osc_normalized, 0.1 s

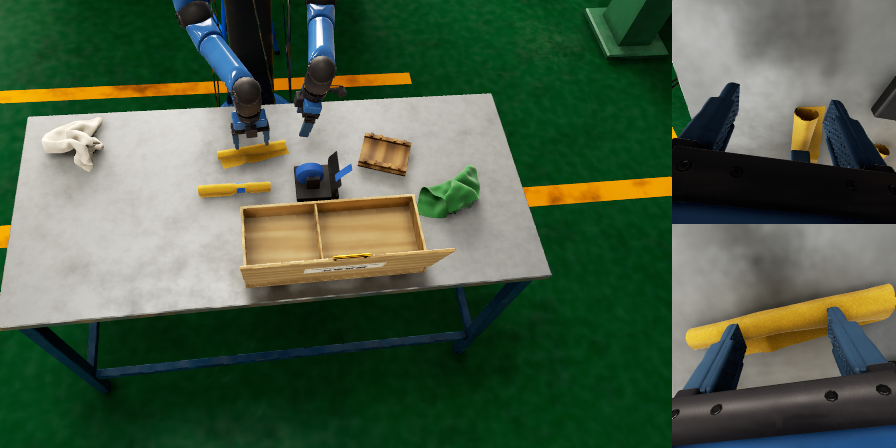R 484 -52 907, 0 0 -100, -4 100 0, 78. L 446 111 933, -2 -20 -98, 100 -7 0, 80. Base. Camera 1534 -88 2312, -46 15 -88, 18 98 8

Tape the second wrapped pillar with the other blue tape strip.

[-0.020, -0.004, -0.011, 0.000, 0.000, 0.000, -0.66, 0.000, 0.000, 0.000, 0.000, 0.000, 0.000, -0.70, 0.000, 0.000, 0.000]
